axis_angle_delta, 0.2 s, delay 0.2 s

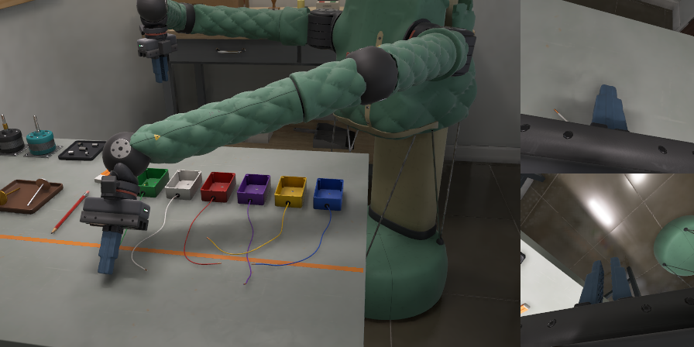R 703 -315 144, 0 0 -100, -98 -18 0, 12. L 1163 293 25, 52 44 -73, 64 -77 0, 0. Camera 1378 1035 569, -54 -71 -46, -78 62 -4

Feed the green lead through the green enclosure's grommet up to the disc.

right position: 0.0 0.0 0.0; rotation: -0.97 -0.21 0.11 0.1
left position: 0.1 0.0 0.1; rotation: 0.44 -0.90 0.05 0.1; gripper: 1.3
